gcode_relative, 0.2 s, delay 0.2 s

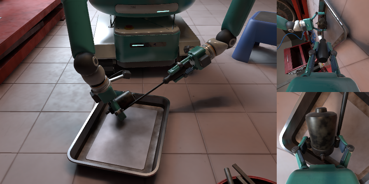R 549 -143 31, -13 37 -92, 94 34 0, 85. L 511 67 148, 31 -85 -42, 2 45 -89, 22. Camera 1184 -122 566, -81 7 -58, 9 100 0

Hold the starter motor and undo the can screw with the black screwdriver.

T1 G91 G1 X0.0 Y0.0 Z0.0 A0.0 B0.0 C0.0 S75.5
T2 G91 G1 X0.3 Y-0.6 Z-0.8 A7.7 B-15.9 C-9.2 S0.4
